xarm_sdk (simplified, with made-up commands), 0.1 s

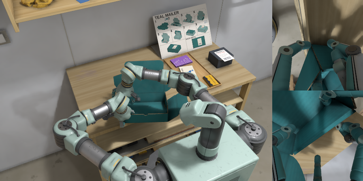R 620 98 69, 15 23 -96, 8 97 24, 110, tips 0 -61 146, 59 32 146, -53 30 147. L 544 117 28, 34 -14 -93, 84 48 24, 41, tips 0 33 149, 22 -13 147, -22 -13 147. Base. Camera -318 356 1061, 69 -26 -68, -39 -92 -5
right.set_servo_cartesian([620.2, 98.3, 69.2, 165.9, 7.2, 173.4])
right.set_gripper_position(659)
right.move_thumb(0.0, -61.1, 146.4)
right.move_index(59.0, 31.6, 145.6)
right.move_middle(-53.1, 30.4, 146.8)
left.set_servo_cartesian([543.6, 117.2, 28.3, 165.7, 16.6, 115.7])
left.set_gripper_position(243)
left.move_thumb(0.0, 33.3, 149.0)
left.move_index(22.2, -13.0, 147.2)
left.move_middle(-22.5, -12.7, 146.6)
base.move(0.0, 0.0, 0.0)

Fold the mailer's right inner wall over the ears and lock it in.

right.set_servo_cartesian([624.3, 95.9, 68.7, 166.2, 7.7, 172.6])
right.set_gripper_position(563)
right.move_thumb(0.0, -61.2, 146.4)
right.move_index(31.8, 24.2, 146.2)
right.move_middle(-52.9, 30.5, 146.9)
left.set_servo_cartesian([541.4, 117.2, 28.7, 165.2, 16.7, 115.9])
left.set_gripper_position(133)
left.move_thumb(0.0, 20.1, 145.1)
left.move_index(21.7, -12.6, 147.0)
left.move_middle(-22.6, -12.5, 147.1)
base.move(0.0, 0.1, 0.0)
